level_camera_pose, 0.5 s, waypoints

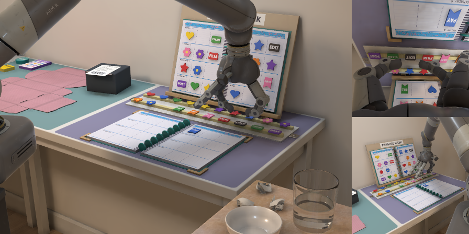R 167 537 1400, 4 99 10, -81 -2 59, 39, tips 0 -32 158, 30 122 160, 0 30 160, -30 124 157. Base. Camera 589, -1 36 93, 100 2 0
R542634600504599510419498559039t500500500i500500500m500500500r500500500 B500500500

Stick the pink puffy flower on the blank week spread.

R561638607509598515419498559039i500503497r500500501
